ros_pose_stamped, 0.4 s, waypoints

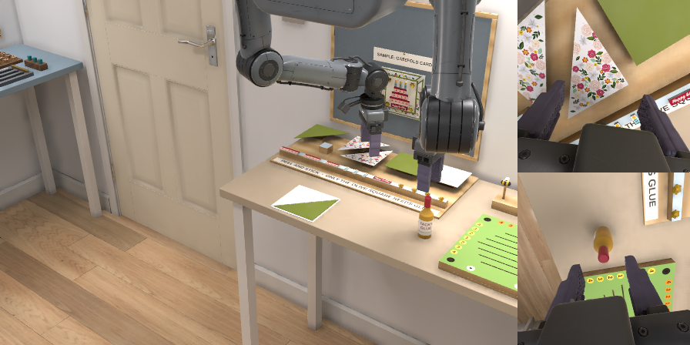R 162 -183 157, 0 0 -100, 100 0 0, 50. L 379 107 82, -1 0 -100, -70 -71 1, 88. Base. Camera -1146 -764 963, 67 57 -48, 63 -77 -4
right_pose: {position: {x: 0.1624, y: -0.1830, z: 0.1572}, orientation: {x: -0.708, y: -0.707, z: -0.002, w: 0.001}}
right_gripper: {position: 0.0501}
left_pose: {position: {x: 0.3788, y: 0.1066, z: 0.0816}, orientation: {x: 0.925, y: -0.380, z: -0.002, w: 0.002}}
left_gripper: {position: 0.0884}
base: {forward: 0.0000, left: 0.0000, turn_left: 0.000}

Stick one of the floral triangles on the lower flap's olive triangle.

right_pose: {position: {x: 0.1623, y: -0.1820, z: 0.1573}, orientation: {x: -0.704, y: -0.711, z: -0.001, w: 0.002}}
left_pose: {position: {x: 0.3842, y: 0.1073, z: 0.0819}, orientation: {x: 0.925, y: -0.379, z: -0.001, w: 0.001}}
